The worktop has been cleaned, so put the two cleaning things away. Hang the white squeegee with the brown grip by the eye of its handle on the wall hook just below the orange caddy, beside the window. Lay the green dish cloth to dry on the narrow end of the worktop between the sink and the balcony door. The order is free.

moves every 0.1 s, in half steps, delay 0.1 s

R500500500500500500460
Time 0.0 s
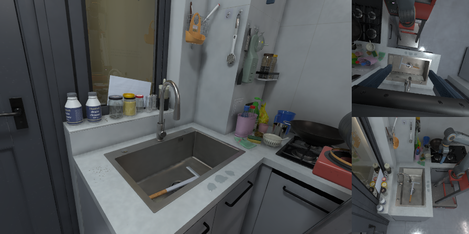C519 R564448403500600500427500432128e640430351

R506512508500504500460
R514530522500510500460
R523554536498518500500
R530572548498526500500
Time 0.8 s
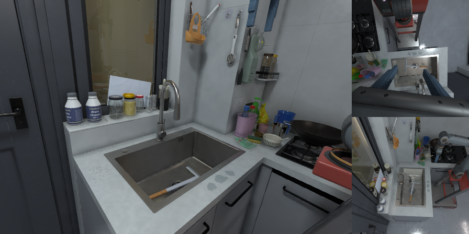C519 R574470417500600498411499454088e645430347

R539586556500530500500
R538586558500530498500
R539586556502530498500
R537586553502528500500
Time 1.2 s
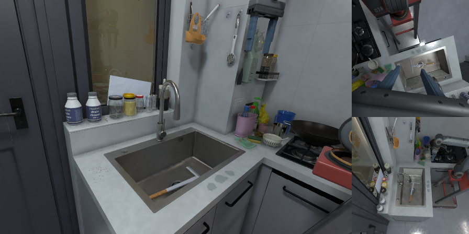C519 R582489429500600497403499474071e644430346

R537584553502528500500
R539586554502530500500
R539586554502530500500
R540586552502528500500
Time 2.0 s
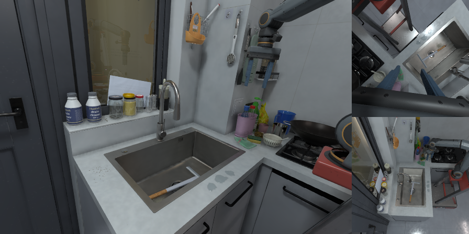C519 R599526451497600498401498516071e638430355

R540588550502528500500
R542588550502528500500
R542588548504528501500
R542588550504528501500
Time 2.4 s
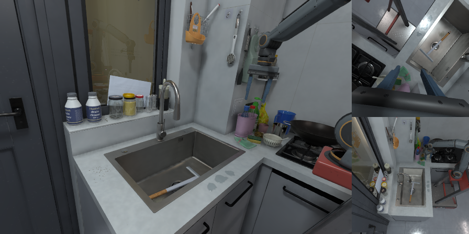C519 R608545461496600499407497537071e635431367

R540588550504528501500
R540588550504528501500
R542588548504528501500
R542588550504528501500
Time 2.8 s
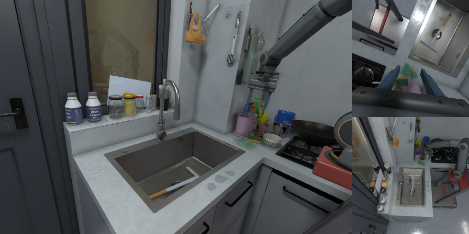C519 R615561470495600501415495553071e634434381

R540590550506528501500
R540590548505528503500
R539592544505526503500
R536596539506524501500
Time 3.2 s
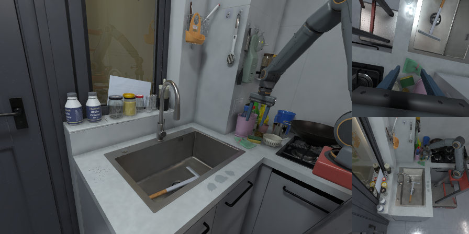C519 R625583482494600505430492571071e635440398

R528592529504518501500
R520582521504512501500
R512564511502508500500
R505544503
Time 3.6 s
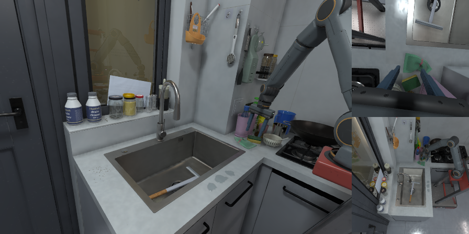C519 R631602487494599508439490579071e638449412

R502524500
R500510500
R500502500
hold
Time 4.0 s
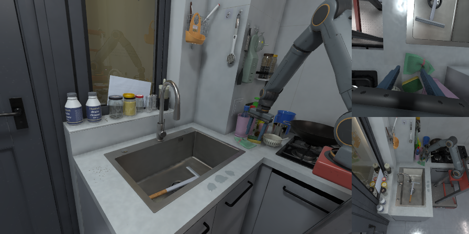C519 R631606488494599508440490579071e638452417

R500500500500500500471
R500508500
R500520498
R499538494502500500500
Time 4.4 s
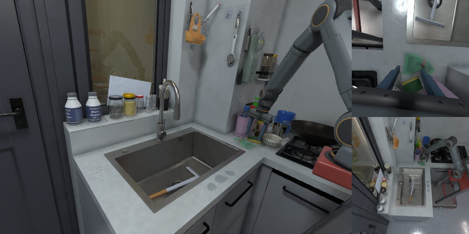C519 R631608487494599508440490579071e638452417

R500554492
R502554492500498500500
R501542496
R500526498
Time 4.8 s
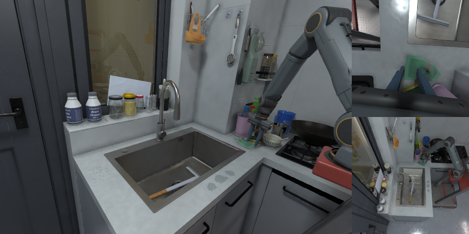C519 R632618486493599508439490579042e638457423

R498520498
R500512498
R500508500
R500506500
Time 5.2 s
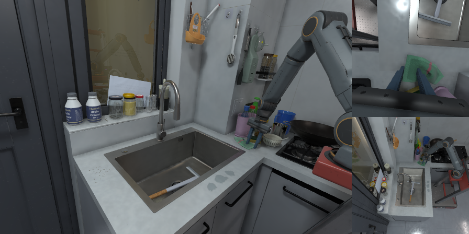C519 R632621486493599508439489579042e638460425

R498506500
hold
hold
R500504498500500500490
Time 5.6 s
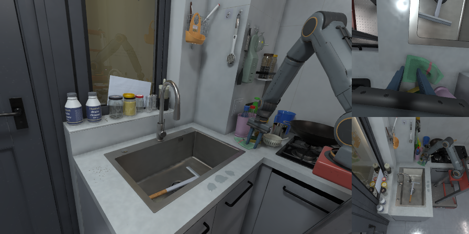C519 R631622486494599508439489579042e638460426

R500504498500500500490
R503504497500500500490
R503504497500500500490
R503504497500500500490
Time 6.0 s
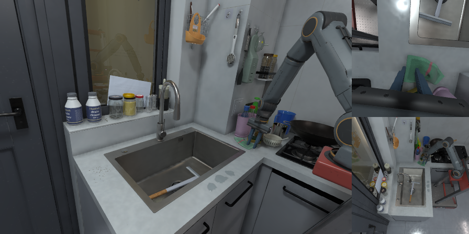C519 R632622485494599508439490579029e638460426

R500504498500500500490
R501504496500500500490
R501504496500500500490
R502502498500500500494
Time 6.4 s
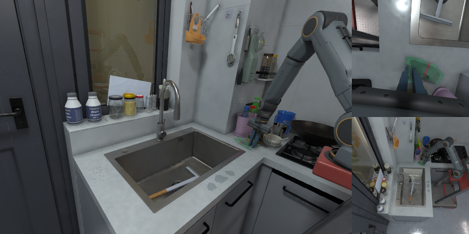C519 R632622485494599509439489579009e638460425

R502502500500500500495
hold
hold
R500480500
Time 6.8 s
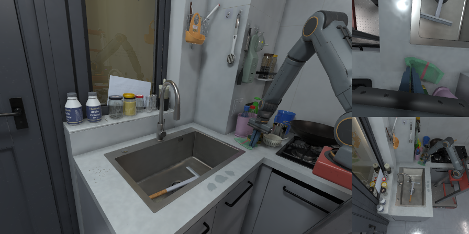C519 R632622485494599509439489578006e638460425

R498454498
R497424497500498500500
R493408494500496500500
R490400488498494500500
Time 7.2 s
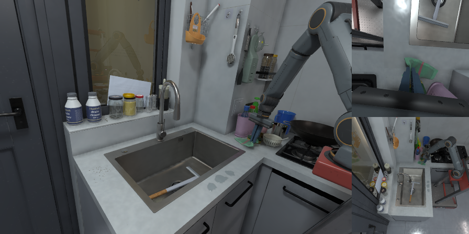C519 R632611485493599509438489578006e638454419

R484402482498494500500
R475406476498494500500
R464412467498492500500
R452426457
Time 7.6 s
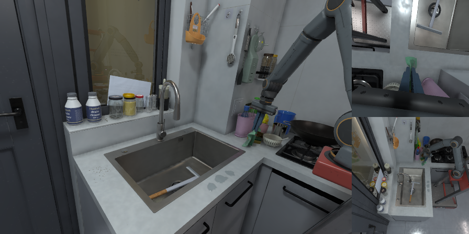C519 R627590480494599509435489575006e637443404

R446440449498494502500
R447458451
R456474459
R475490476
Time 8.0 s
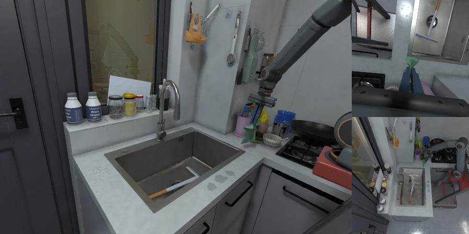C519 R617579470493599508432490573006e634437389

hold
hold
hold
hold
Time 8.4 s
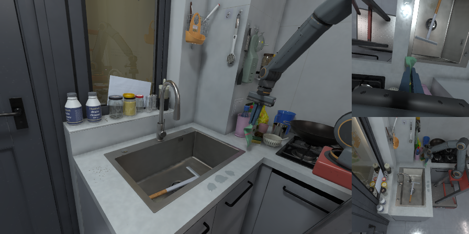C519 R615578468493599507432490573006e634436386

R476498490
R450498476
R422498464
R407498457498498500500
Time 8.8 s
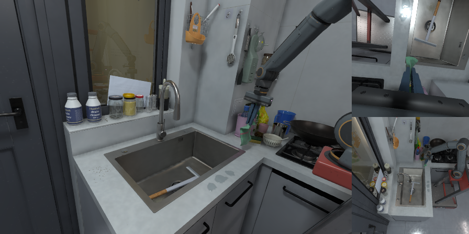C519 R608578465493599507432490573006e632435385

R398496452
R396496450
R396496450
R398496451498498502500
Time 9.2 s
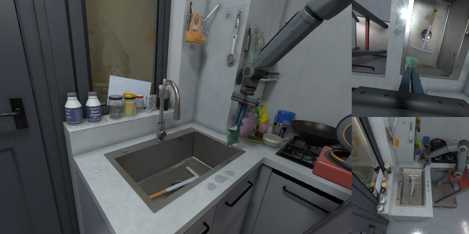C519 R587577455494600507432491573006e626435381

R396496450
R396496450
R396496450498500502500
R398496451
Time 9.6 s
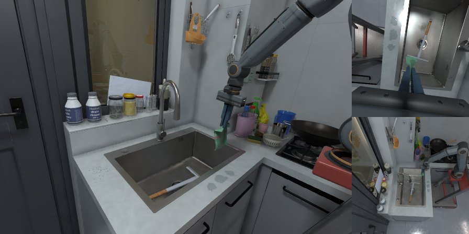C519 R565576445494600506431491572006e620435378

R398496451
R399498449
R397498448
R396498450
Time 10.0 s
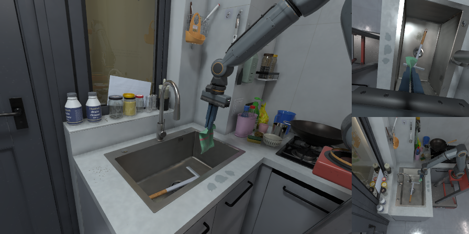C519 R544576434494600506432492572006e612437377

R398496451
R401498449
R399498449
R399498447502500502500
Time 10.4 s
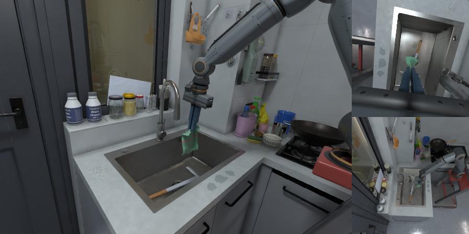C519 R523575423494600506432492572006e601440376

R399498447
R400498445
R402500445
R402500443502500502500
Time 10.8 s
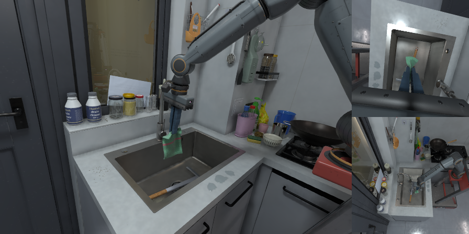C519 R501575412494600507432491572006e589445373

R402504443
R404508442
R407512440
R407514438
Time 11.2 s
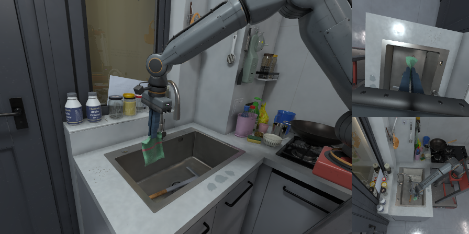C519 R481576399494599508432490573006e577453370

R408518436
R412524437
R417534438
R427546443
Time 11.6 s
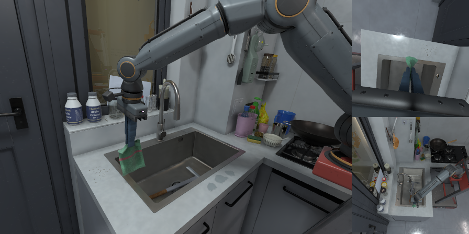C519 R464580387493599508432490573006e563464365

R456564449
R490578455
R518580457
R531574454
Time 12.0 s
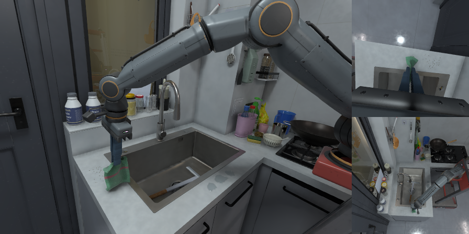C519 R455595375493599508432489573006e554475361

R540564450500500500500
R545558447
R545552445
R545548445
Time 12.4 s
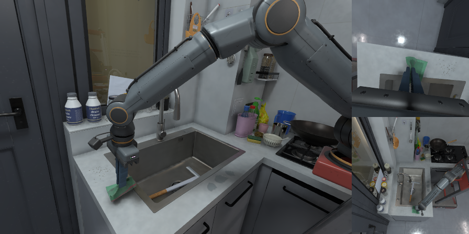C519 R464608364493599508432489573006e554474356

R543544446
R540542451
R531538464
R519530478
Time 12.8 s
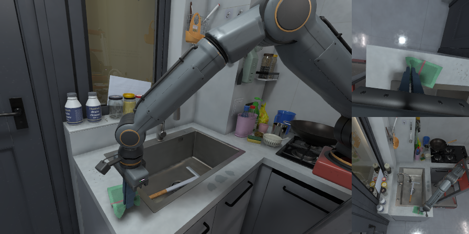C519 R472618354493599508432489573006e554474350

R510518490
R503506497
hold
hold
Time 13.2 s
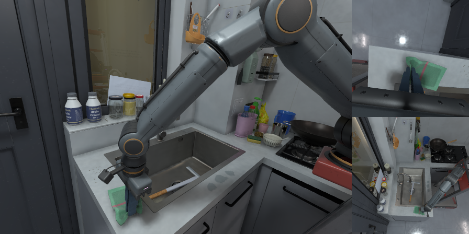C519 R474621351493599508432489573006e553475349

R500500500500500500540
R500500500500500500540
R500500500500500500540
R500500500500500500540
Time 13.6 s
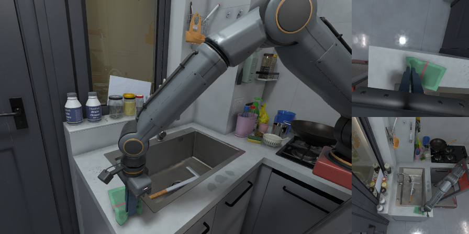C519 R474621351493599508432489573006e553475349

R500500500500500500540
R500500500500500500521
hold
hold
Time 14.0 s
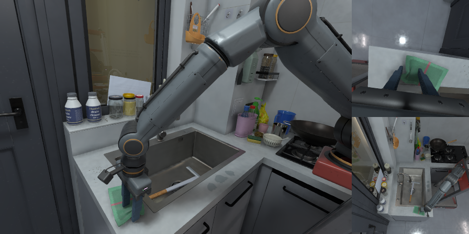C519 R474621351493599508432489573052e553475349

hold
hold
R503474507500500500504
R509452516498500500500
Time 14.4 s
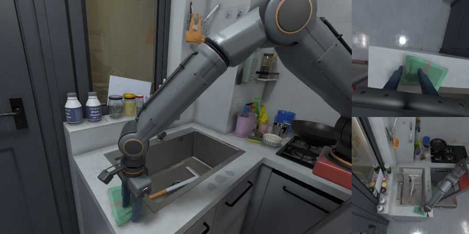C519 R474621351493599508432489573056e553475349

R523452544493500503500
R538474570487502503500
R546498586485502503500
R548520589487502505500
